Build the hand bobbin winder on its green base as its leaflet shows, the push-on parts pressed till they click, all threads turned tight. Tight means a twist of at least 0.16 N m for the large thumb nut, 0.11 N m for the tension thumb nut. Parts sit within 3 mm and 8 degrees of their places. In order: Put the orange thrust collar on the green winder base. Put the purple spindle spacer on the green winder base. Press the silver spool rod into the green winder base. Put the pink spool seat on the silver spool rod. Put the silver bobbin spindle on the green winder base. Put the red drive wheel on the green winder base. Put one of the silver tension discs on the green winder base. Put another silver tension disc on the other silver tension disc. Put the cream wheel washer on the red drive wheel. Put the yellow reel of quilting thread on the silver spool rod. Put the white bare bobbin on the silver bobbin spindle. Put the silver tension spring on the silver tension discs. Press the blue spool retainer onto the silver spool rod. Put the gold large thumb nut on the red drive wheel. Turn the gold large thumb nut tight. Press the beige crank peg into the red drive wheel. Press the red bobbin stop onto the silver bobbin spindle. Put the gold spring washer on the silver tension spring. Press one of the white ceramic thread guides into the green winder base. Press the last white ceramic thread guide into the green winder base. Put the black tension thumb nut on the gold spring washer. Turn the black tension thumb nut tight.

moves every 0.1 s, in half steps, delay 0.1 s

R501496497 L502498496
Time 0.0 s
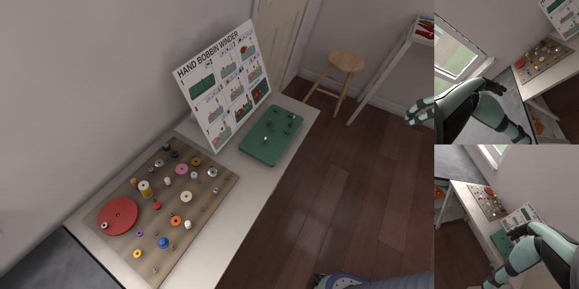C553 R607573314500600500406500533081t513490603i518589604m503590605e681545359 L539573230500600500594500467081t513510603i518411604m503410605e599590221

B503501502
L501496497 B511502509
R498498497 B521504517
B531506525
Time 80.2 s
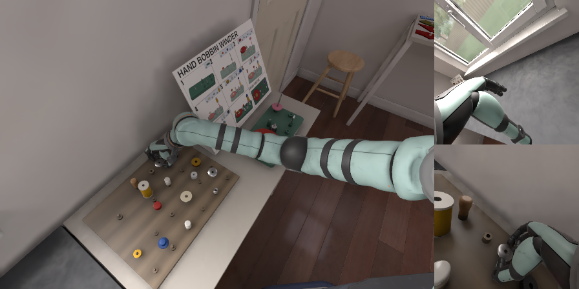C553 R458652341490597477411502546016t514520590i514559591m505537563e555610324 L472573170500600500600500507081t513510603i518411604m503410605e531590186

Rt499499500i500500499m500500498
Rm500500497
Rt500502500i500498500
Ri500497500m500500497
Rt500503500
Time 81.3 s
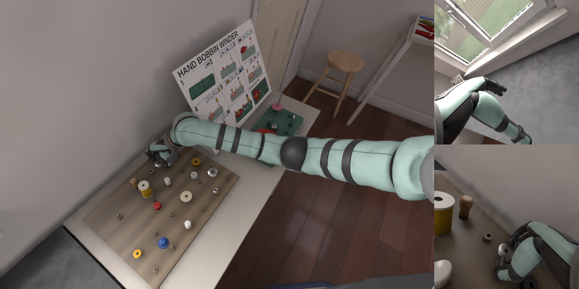C553 R458652341491597477411502546014t514520590i514558591m505537556e555610324 L472573170500600500600500507081t513510603i518411604m503410605e531590186

R506450499i500497500
R522428499500502500500t500502500i500498500
R542412496500504500500t500502499m500500501
R568424498500506500500e552504521
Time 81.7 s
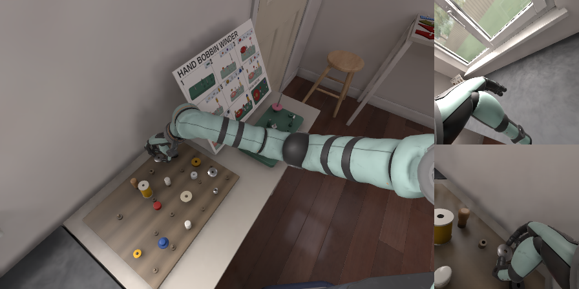C553 R460642341491597477412502547014t514520591i514558592m505537556e557609326 L472573170500600500600500507081t513510603i518411604m503410605e531590187

R590444499500510500500t500503499i501496499
R601468499498510501500t500504499
R607486498498510501500i501495498m500500499
R609496504499512498500
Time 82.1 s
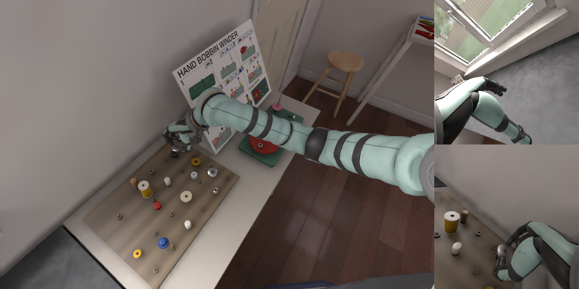C553 R478630341488597478415501552014t514521591i514558592m505537557e573611331 L472573170500600500600500507081t513510603i518411604m503410605e531590186

R609500513499512498500t500505499m500500498e596508495
R607500521497510499500e595506489
R606500527498510501500t500505498m500501498
R605500534500512500500
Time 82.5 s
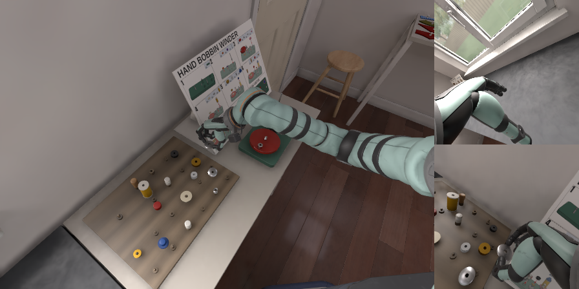C553 R501630345485597479420501560014t514521591i514558592m505537555e596613331 L472573170500600500600500507081t513510603i518411604m503410605e531590186

R605500538499512498500
R602500540499512498500
R600500544500512500500e572488469
R597500548500510500500e567488468
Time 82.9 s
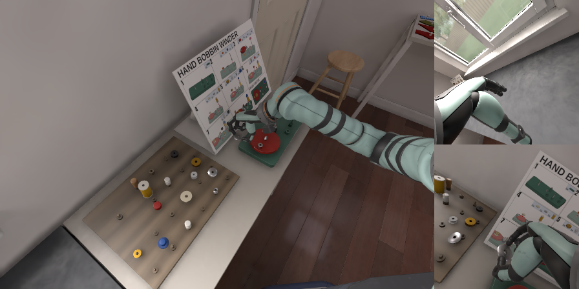C553 R523630354483596480425501567015t514521591i514558592m505538554e616610327 L472573170500600500600500507081t513510603i518411604m503410605e531590186

R596500550500510500500e560484472
R595500549500512500500
R593500548500512500500
R589500545500510500500
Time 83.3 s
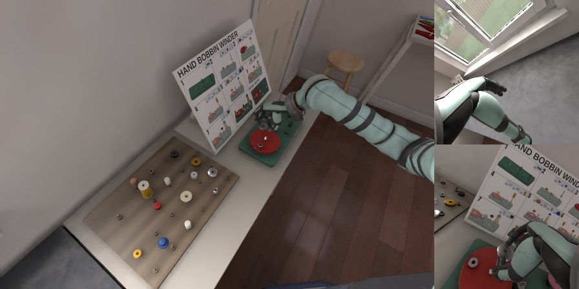C553 R544631366481596481431501573015t514521591i514558592m505538554e631606321 L472573170500600500600500507081t513510603i518411604m503410605e531590186

R586502545501510502500e533488476
R582504542501510502500e524494477
R576502539500510500500e520492483
R562504531500508500500
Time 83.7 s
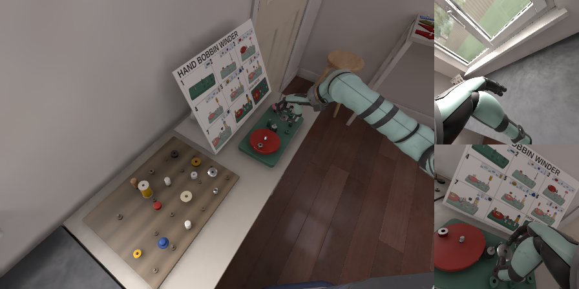C553 R563632377478596483437500578015t514521591i514558592m505538554e639603316 L472573170500600500600500507081t513510603i518411604m503410605e531590186

R544506521500506500500
R524504509
Rt500504499
Rt500503499i500497498m500500501
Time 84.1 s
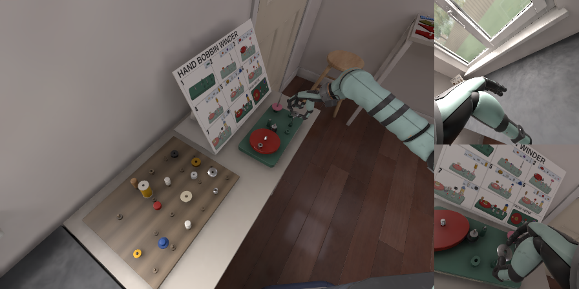C553 R573633382477596483441500580015t514521591i514558592m505538554e641602314 L472573170500600500600500507081t513510603i518411604m503410605e531590186

Rm500499502
Ri500497499m500499503
R502498499503500501500
R502500499
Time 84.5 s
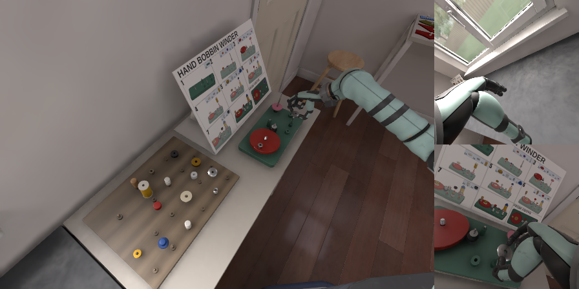C553 R572633382478596483441500580014t514520591i514558591m505537555e641602314 L472573170500600500600500507081t513510603i518411604m503410605e531590186

R502502499504500502500
R502504499
R502504499
R502504499
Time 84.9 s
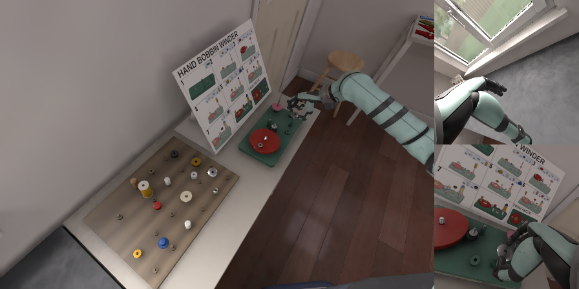C553 R572634382476596486441498580014t514521591i514558592m505537557e641604312 L472573170500600500600500507081t513510603i518411604m503410605e531590186

R502502499
hold
hold
R501506497
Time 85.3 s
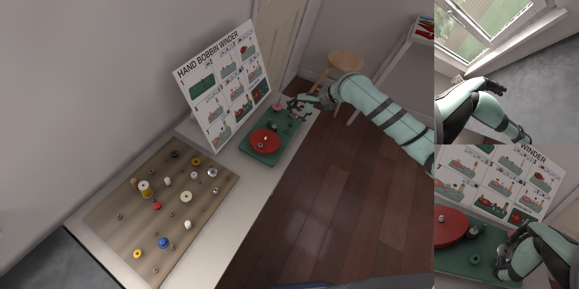C553 R572636382477596486441498580014t514520591i514558592m505537557e640604312 L472573170500600500600500507081t513510603i518411604m503410605e531590186

R501516497
R502520499
R503520498
R502520499
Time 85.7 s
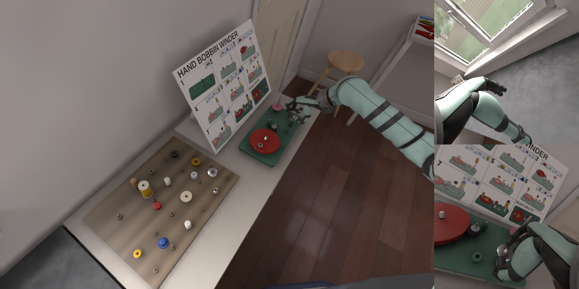C553 R572639382476596485441498580014t514520591i514558592m505537557e639606311 L472573170500600500600500507081t513510603i518411604m503410605e531590186

R502518499
R502518499
R502516499
R502508499
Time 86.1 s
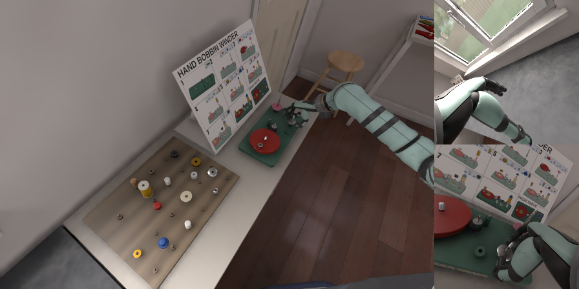C553 R572644382476596485441498580014t514520591i514558592m505537557e638608310 L472573170500600500600500507081t513510603i518411604m503410605e531590186

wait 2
Rt500501500i500498500
R502496499t500499500i500499500
R502494499i500501500
Rt500498500i500502500e496504498
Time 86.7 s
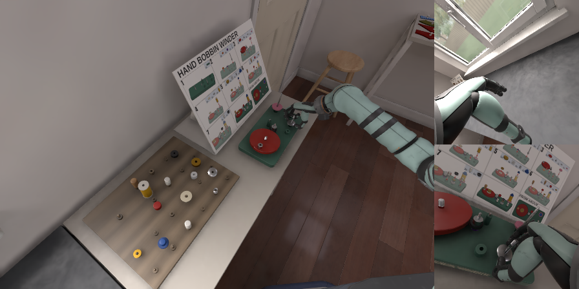C553 R572645382476596486441498580015t514520591i514557592m505537557e638608310 L472573170500600500600500507081t513510603i518411604m503410605e531590186

R502494496t500497500i500503500
R502492496t499495500i499505500m500500501
R502490499t498493500i499508500m500500503
R499484498m500500504
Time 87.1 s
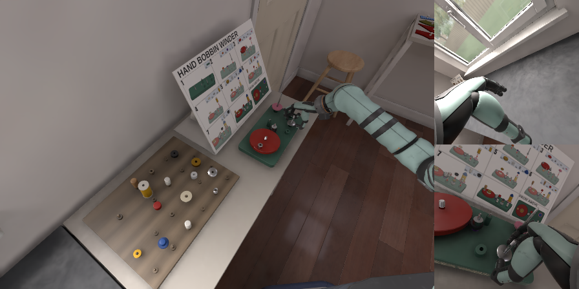C553 R573644382477596486441498580021t514516591i514562592m505537557e637609309 L472573170500600500600500507081t513510603i518411604m503410605e531590186

R494462494502496499500t500497500m500500504
R486440487502492499500
R461440469504482500500
R439452455508472498500m500500501e495492519
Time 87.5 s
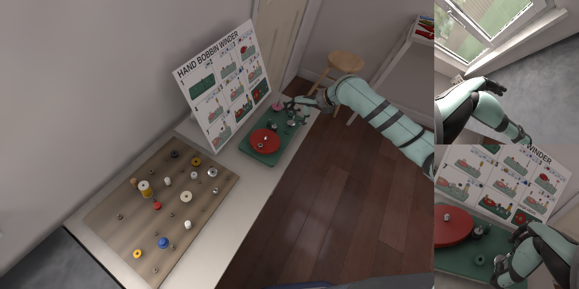C553 R569636380478597486437497577028t513511591i513567592m505537562e640605312 L472573170500600500600500507081t513510603i518411604m503410605e531590186

R426476448509468495500e482504520
R422498446509466495500e474512520
R425508446509464495500e469516518
R424510445509464495500
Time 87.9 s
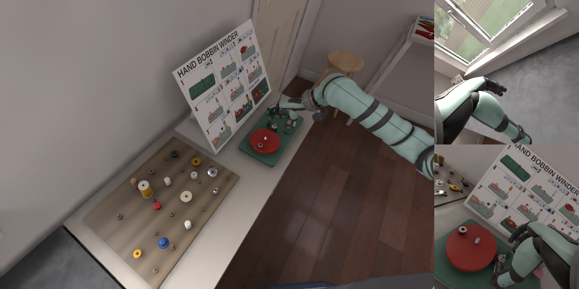C553 R553633369485598488419495559028t513511591i513567592m505537562e636605316 L472574170500600500600500507081t513510603i518411604m503410605e531590186

R424510445510466497500
R427508445510466497500
R427508445507464496500e453514527
R424508445507464496500e446516527
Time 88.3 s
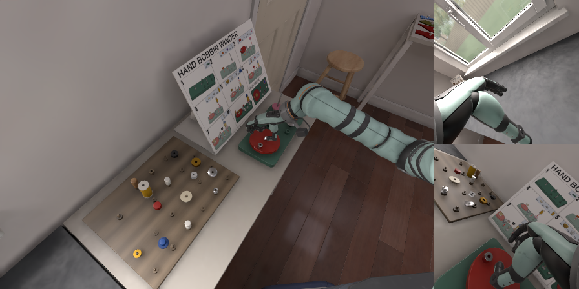C553 R537636356491599493406495535028t513511591i513567592m505537562e628608321 L472573170500600500600500507081t513510603i518411604m503410605e531590186

R424510445509464495500e442512527
R425510446509464495500e439510526
R427508445509464495500e434510527
R427508445510464497500e431508524
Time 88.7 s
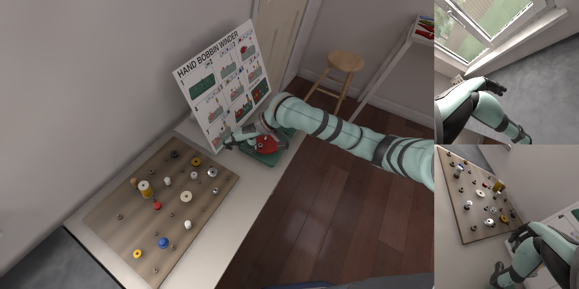C553 R520639344497600498400497507028t513511591i513567592m505537562e615611326 L472573170500600500600500507081t513510603i518411604m503410605e531590186

R430510448510464497500e430506520
R435510452507468496500e431506512
R450512462505476497500
R468512472503482498500
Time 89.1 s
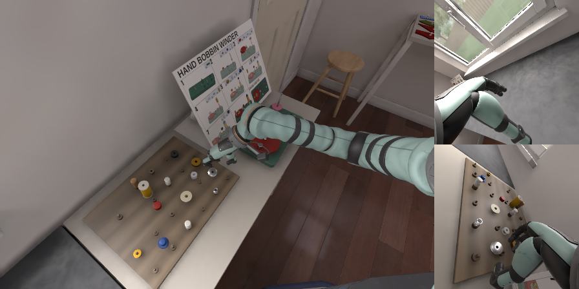C553 R505642333500600504402501482028t513511591i513567592m505537562e600613330 L472573170500600500600500507081t513510603i518411604m503410605e531590186

R486506485
R497500495501498502500
hold
hold
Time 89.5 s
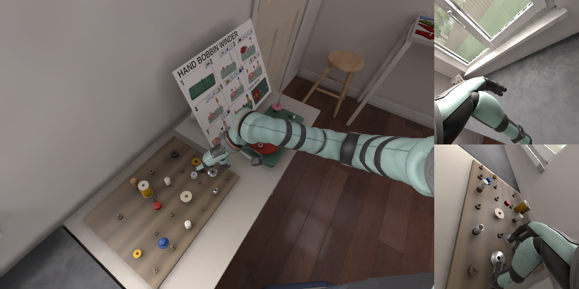C553 R502644331501600506403502476028t513511591i513567592m505537562e595613330 L472573170500600500600500507081t513510603i518411604m503410605e531590186

R502512503499500498500
R501526506501500497500
R500528507
R501524506
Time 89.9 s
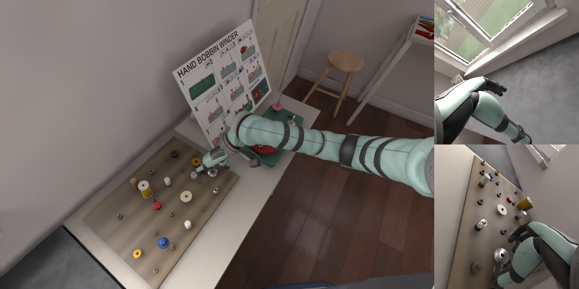C553 R501648332502600506403503476028t513511591i513567592m505537562e594614329 L472573170500600500600500507081t513510603i518411604m503410605e531590186

R502512503
hold
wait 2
Rt500506500i500494500
Rt501512500i501489500
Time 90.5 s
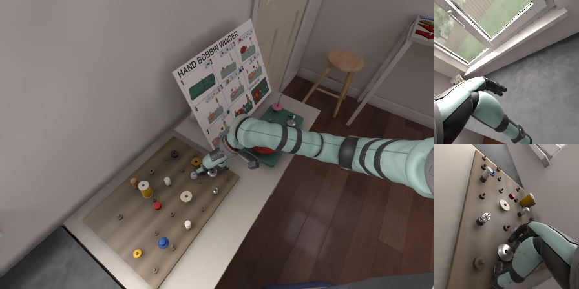C553 R501651333502600506403503476028t513511591i513567592m505537562e594615328 L472573170500600500600500507081t513510603i518411604m503410605e531590186

Rt501512500i501489500
Ri501495500
Rt499498500i500499499
Rt499496499i500497498m500500499
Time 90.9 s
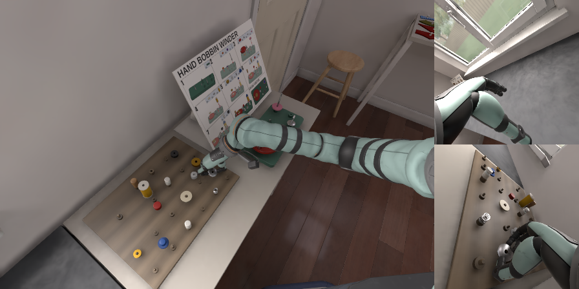C553 R501651333502600506403503476014t514521592i514558592m505537562e594615328 L472573170500600500600500507081t513510603i518411604m503410605e531590186

Rt500498498i501494497m500500497
Rt500501498
Ri501495500m500500497
Ri500498501m500500497
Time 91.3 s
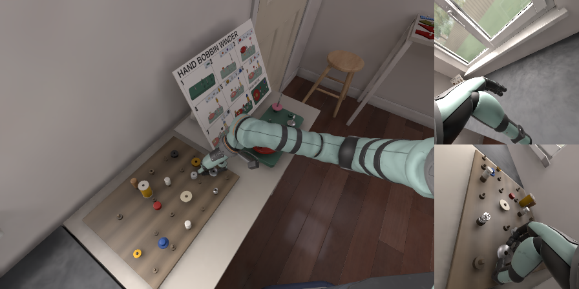C553 R501651333502600506403503476016t514518590i515555590m505537560e594615328 L472573170500600500600500507081t513510603i518411604m503410605e531590186

hold
Rm500500498
hold
hold
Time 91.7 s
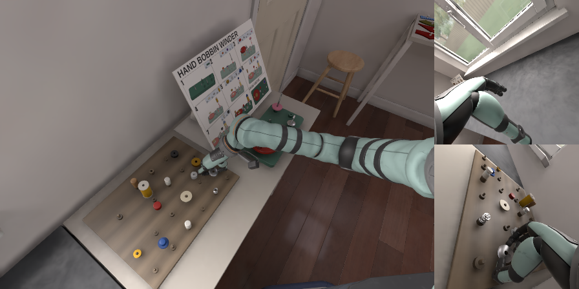C553 R501651333502600506403503476015t514518590i514555592m505537557e594615328 L472573170500600500600500507081t513510603i518411604m503410605e531590186

R502488499
R502480499t500501500
R503472498m500500501
R503464498
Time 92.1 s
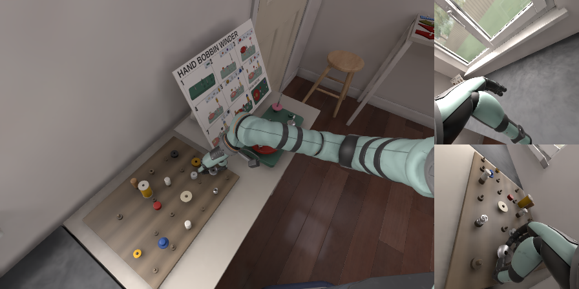C553 R501649333502600506403503476015t514518591i514555592m505537556e594614329 L472573170500600500600500507081t513510603i518411604m503410605e531590186

R501460497e493490511
R502462499
R502474499
hold
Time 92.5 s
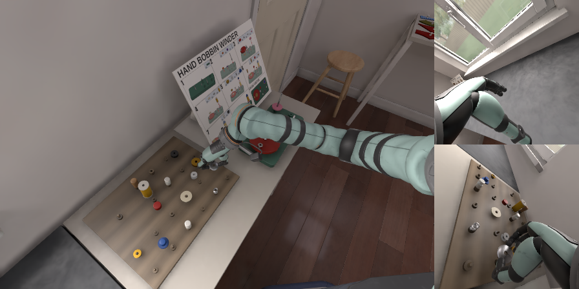C553 R501641333502600506403503476015t514518591i514555592m505537557e594612332 L472573170500600500600500507081t513510603i518411604m503410605e531590186

hold
hold
R517488509498506501500
R535480521496514500500
R561480537492524502500
